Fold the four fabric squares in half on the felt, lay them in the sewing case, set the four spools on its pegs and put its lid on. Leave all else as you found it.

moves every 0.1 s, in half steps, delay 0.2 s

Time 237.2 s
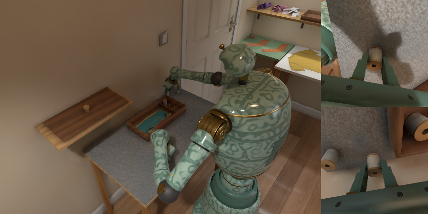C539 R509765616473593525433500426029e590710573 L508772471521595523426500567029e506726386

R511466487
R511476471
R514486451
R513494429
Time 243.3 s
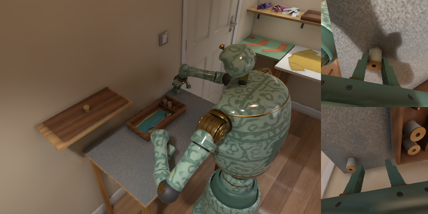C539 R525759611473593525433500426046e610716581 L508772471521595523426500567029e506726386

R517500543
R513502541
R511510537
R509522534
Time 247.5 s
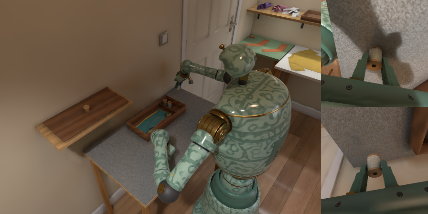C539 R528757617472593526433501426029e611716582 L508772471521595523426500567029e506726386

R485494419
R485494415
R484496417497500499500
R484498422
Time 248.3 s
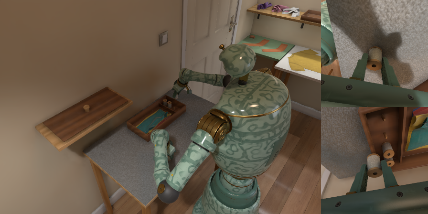C539 R522755586472593525433500426029e608720577 L508772471521595523426500567029e506726386

R490508469
R493510474
R497508486
hold
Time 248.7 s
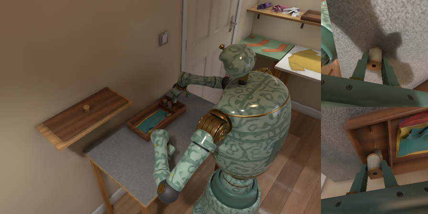C539 R520757579472593525433500426029e605722575 L508772471521595523426500567029e506726386

hold
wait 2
R500510500
R500522500
R499528498
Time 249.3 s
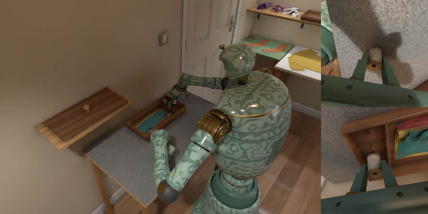C539 R520757578472593525433500426029e605722574 L508772471521595523426500567029e506726386

R500524500
R502522499
R502520499
R500518500
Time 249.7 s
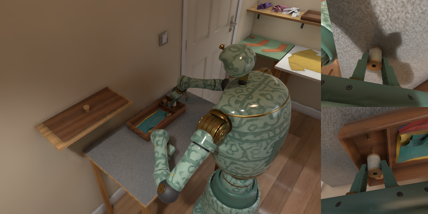C539 R520763578473593525433500426029e606724573 L508772471521595523426500567029e506726386

R500514500
R500508500
hold
hold
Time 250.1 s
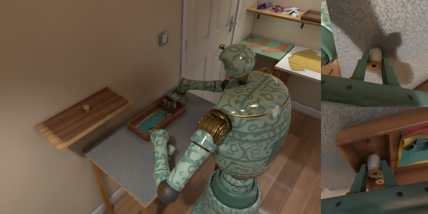C539 R520767578472593525433500426029e606726572 L508772471521595523426500567029e506726386

hold
R502506499
R502512499
R500516500
R501516502
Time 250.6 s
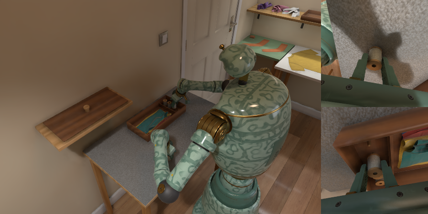C539 R520768578472593525433500426029e607726572 L508772471521595523426500567029e506726386

R500516500
R502514499
hold
hold
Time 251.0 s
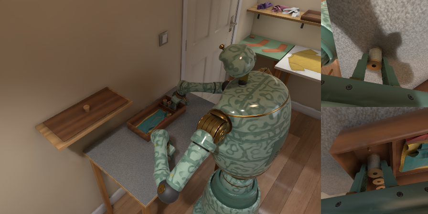C539 R520772578472593525433500426029e607727571 L508772471521595523426500567029e506726386

hold
R500500500500500500510
R500500500500500500507
hold
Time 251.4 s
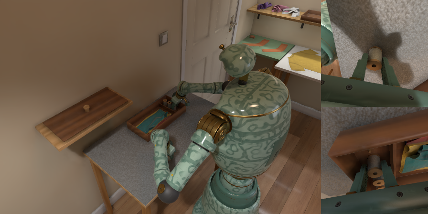C539 R520772578472593525433500426040e607727571 L508772471521595523426500567029e506726386

hold
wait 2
R502490499
R502474499
R502450499
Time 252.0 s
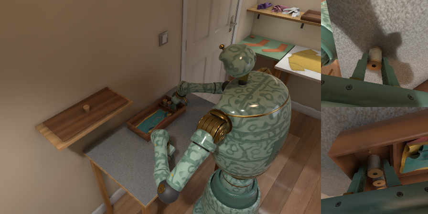C539 R520772578472593525433500426036e607727571 L508772471521595523426500567029e506726386

R502428499
R503434501
R500466500
R500492500
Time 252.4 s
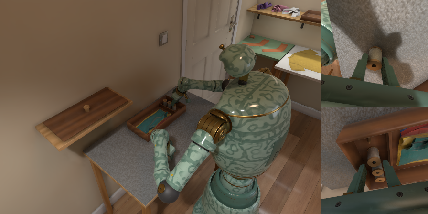C539 R520760578472593525433500426036e606723574 L508772471521595523426500567029e506726386

hold
hold
R530490513499490498503 L497476506498492501500
R558480527499482498500 L492452514498484501500
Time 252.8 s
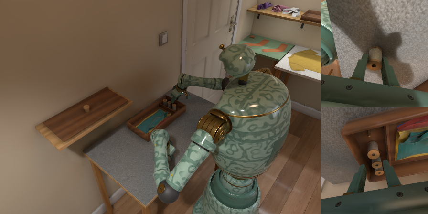C539 R520758578472593525433500426036e605723574 L508772471521595523426500567029e506726386

R571476534499478498500 L493444520501480502500
R568478531498478496500 L496448523500480500500
R561482528498478496500 L496458525500478500500
R557486525498478496500 L494468531500476500500e487506530
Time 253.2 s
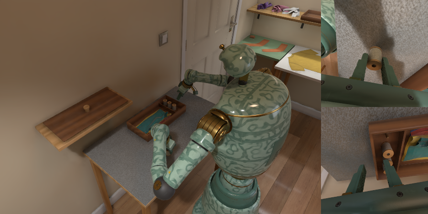C539 R533754584470593520445500417039e619720581 L506762475517595526417500556029e500723389

R557488521498478496500 L500478537500476500500e491514537
R554488518498478496500 L504484541500474500500e489516543
R553492517498478496500 L507488551500472500500e489520554
R552494515497476495500 L512490559500470500500e490522565
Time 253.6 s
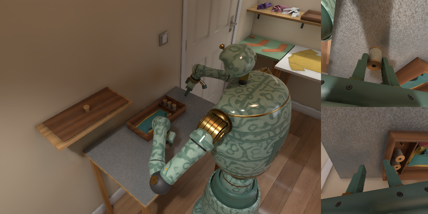C539 R545751589470594514459500409039e632717584 L506757482513595528408500540029e497725397

R552492515499476494500 L516490566501468502500e492522576
R549494514500476496500 L521490571501468502500e494522584
R547494515498476496500 L524490576500468500500e496518591
R548494512498478496500 L526490580500468500500e500514596
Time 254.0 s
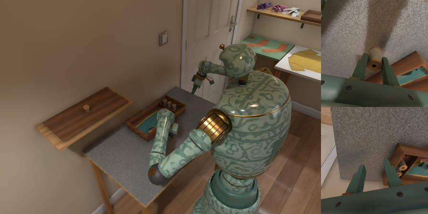C539 R556750593471595508476501403039e643713585 L509755496506595530402500518029e495729413

R543494511500480496500 L528492580501468502500e508510596
R539496508500480496500 L529494582503466501500e512506596
R534496508498482496500 L527494581502468499500e516502592
R529496507499486498500 L526494580502468499500e522498589
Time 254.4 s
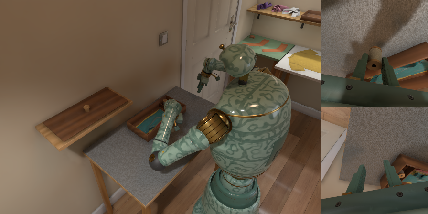C539 R565749595473596503492500400039e651709586 L515753514498595531400500494029e496731434

R523496505501490497500 L523496574500470500500e525496582
R518498504501492497500 L521498571500472500500
R512500505500494500500 L518498565502472499500
R508500502 L517498564502472499500
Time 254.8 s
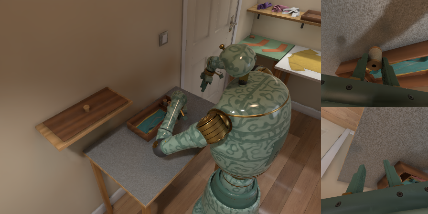C539 R570748597474597500501500400039e655707585 L519753530491595529404500472029e500730453

R507498501500498500500 L516500562501474502500
R507498501 L515502560501476502500
R505500502500498500500 L514504558502476499500
R505500502 L512504559502476499500
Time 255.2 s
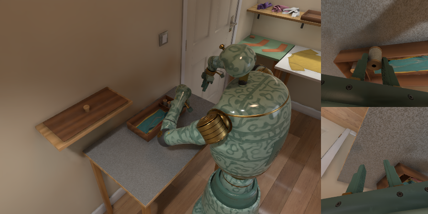C539 R572748597474597499503500400039e656706585 L523753544485595527411499454029e507727467

R504498500500498500500 L514504558502476499500
R504498500 L514504558502476499500
L513506557502478499500
R503500501500498500500 L510508556500478500500
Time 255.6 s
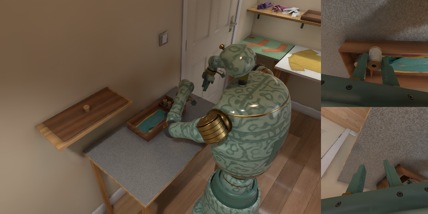C539 R573748598474597499504500400039e657706585 L525754557481595524421500438029e514723478

L510510556500480500500
L510510551502482499500
L506506531502488499500
hold
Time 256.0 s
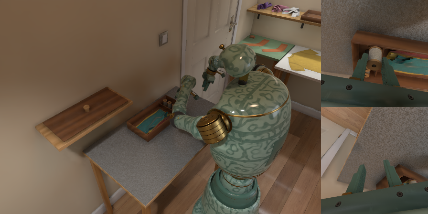C539 R573748598474597499505500400039e658706585 L528756569477595521431499427029e523716488

hold
hold
hold
hold
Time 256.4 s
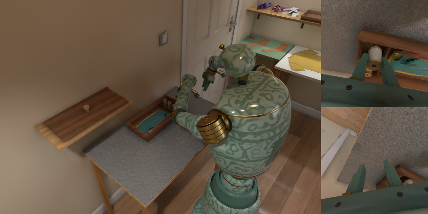C539 R573748598474597499505500400039e658706585 L527756571477595521433500426029e524716489

L497504506
L492510514
hold
hold
L500498500
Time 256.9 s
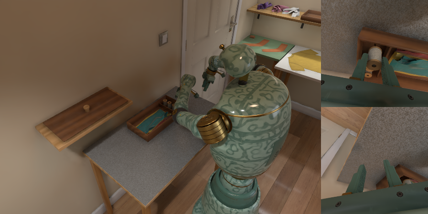C539 R573748598474597499505500400039e658706585 L526757572477595520433500426029e525714490

hold
hold
L500508500
L499516498
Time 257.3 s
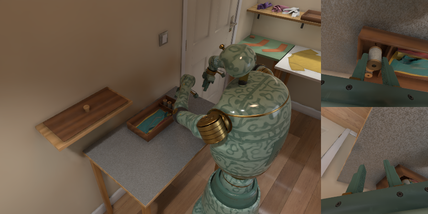C539 R573748598474597499505500400039e658706585 L526757573477595521433500426029e525714490

L499522498
L500520500
L502518499
L502518499
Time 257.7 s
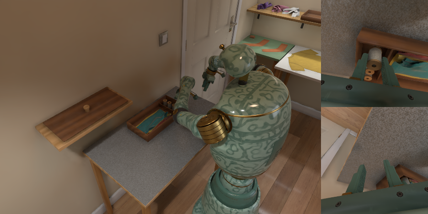C539 R573748598474597499505500400039e658706585 L526762573477595521433500426029e526715490

L502518499
L502516499
hold
L500504500
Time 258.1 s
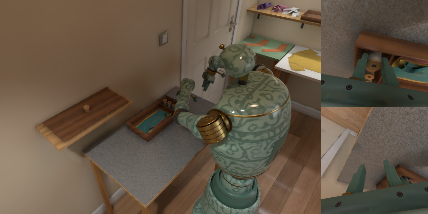C539 R573748598474597499505500400039e658706585 L526765573477595521433500426029e526716490

L500500500
L500498500500500500504
hold
L502504499
L502512499
